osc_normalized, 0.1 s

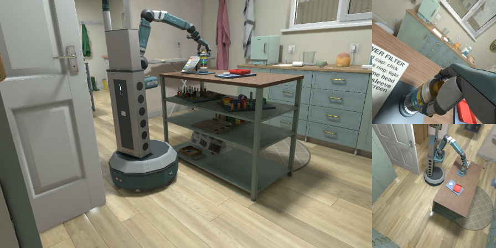R 524 -279 979, 0 0 -100, 84 -54 0, 58, tips 15 8 124, 21 81 125, 4 81 125. Base. Camera -1295 -1372 1050, 77 55 -30, 57 -82 -4

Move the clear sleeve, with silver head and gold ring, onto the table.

[-0.001, 0.001, 0.009, 0.000, 0.000, 0.000, 0.10, 0.000, 0.000, 0.000, 0.000, 0.000, 0.000, 0.000, 0.000, 0.000, 0.000, 0.000, 0.000]
